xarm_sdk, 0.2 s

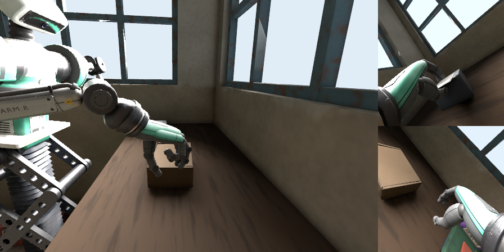R 532 -296 154, 14 9 -99, 85 49 17, 40, tips 15 20 124, 23 74 125, 6 75 125, -10 41 66, -22 39 60. L 353 458 79, 82 10 -56, -56 -6 -83, 24, tips 15 -28 124, 23 -66 126, 7 -66 125, -10 -40 66, -21 -39 60. Base. Camera 554 -697 360, 6 97 -25, 100 -5 2
right.set_servo_cartesian([531.7, -295.8, 153.6, 170.4, -0.6, 120.0])
right.set_gripper_position(352)
right.move_thumb(14.9, 19.7, 124.4)
right.move_index(23.4, 74.4, 125.5)
right.move_middle(6.3, 74.5, 125.0)
right.move_ring(-9.9, 40.5, 66.0)
right.move_little(-21.6, 38.7, 59.5)
left.set_servo_cartesian([352.7, 458.0, 79.3, -124.3, 0.1, -83.3])
left.set_gripper_position(210)
left.move_thumb(15.1, -27.6, 124.5)
left.move_index(23.3, -66.4, 125.8)
left.move_middle(6.5, -66.3, 125.4)
left.move_ring(-9.8, -40.1, 66.0)
left.move_little(-21.4, -39.5, 59.6)
base.move(0.0, 0.0, 0.0)

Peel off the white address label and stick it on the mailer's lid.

right.set_gripper_position(355)
right.move_thumb(15.1, 19.3, 124.4)
right.move_index(23.4, 74.6, 125.5)
right.move_middle(6.3, 74.6, 124.2)
right.move_ring(-9.9, 40.6, 66.1)
right.move_little(-21.4, 38.7, 59.5)
left.set_servo_cartesian([352.7, 458.1, 79.2, -124.3, 0.1, -83.3])
left.set_gripper_position(180)
left.move_thumb(15.1, -30.6, 124.5)
left.move_index(23.3, -62.4, 125.8)
left.move_middle(6.5, -63.3, 125.4)
left.move_ring(-9.9, -40.1, 66.1)
left.move_little(-21.0, -39.2, 58.9)
base.move(0.0, 0.1, 0.0)
